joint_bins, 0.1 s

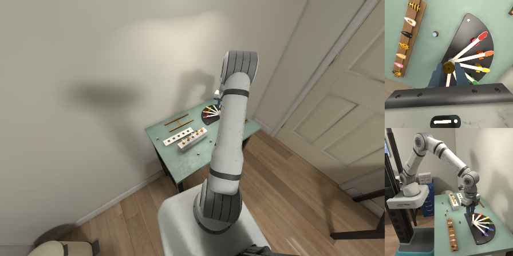R joints 33 42 85 0 53 -167, 573 -337 99, -1 0 -100, 72 69 0, 25. Torso joints 478. Camera -4 120 706, 60 -25 -76, -39 -92 0

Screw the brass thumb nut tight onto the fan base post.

128 129 127 128 128 128 0 128
